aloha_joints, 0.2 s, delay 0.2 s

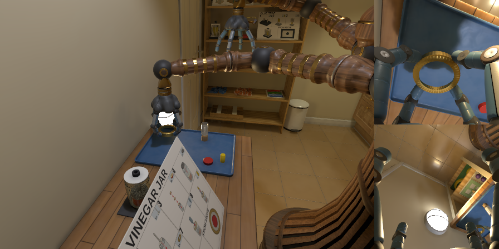R joints 55 109 -79 94 110 -99 -48, 688 -320 359, 0 0 -100, 0 100 0, 195, tips 0 -110 179, 109 0 179, 0 109 179, -109 0 179. L joints -38 87 93 77 -88 -86 42, 811 224 78, 1 0 -100, -16 -99 0, 80, tips 0 50 178, 50 0 178, 0 -50 178, -50 0 178. Torso joints 315. Base. Camera 299 912 586, 44 -75 -50, -87 -50 -2
[-0.664, 1.527, 1.624, 1.346, -1.531, -1.501, 0.727, 0.41, 0.000, 0.050, 0.178, 0.050, 0.000, 0.178, 0.000, -0.050, 0.178, -0.050, 0.000, 0.178, 0.960, 1.909, -1.383, 1.636, 1.923, -1.723, -0.835, 1.00, 0.000, -0.110, 0.179, 0.109, 0.000, 0.179, 0.000, 0.109, 0.179, -0.109, 0.000, 0.179, 0.315, 0.000, 0.000, 0.000]

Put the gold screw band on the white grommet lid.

[-0.646, 1.562, 1.616, 1.429, -1.566, -1.522, 0.926, 0.33, 0.000, 0.034, 0.173, 0.027, 0.000, 0.171, 0.000, -0.027, 0.170, -0.028, 0.000, 0.171, 0.960, 1.911, -1.382, 1.634, 1.924, -1.725, -0.836, 1.00, 0.000, -0.110, 0.179, 0.109, 0.000, 0.179, 0.000, 0.109, 0.179, -0.109, 0.000, 0.179, 0.314, 0.000, 0.000, 0.000]
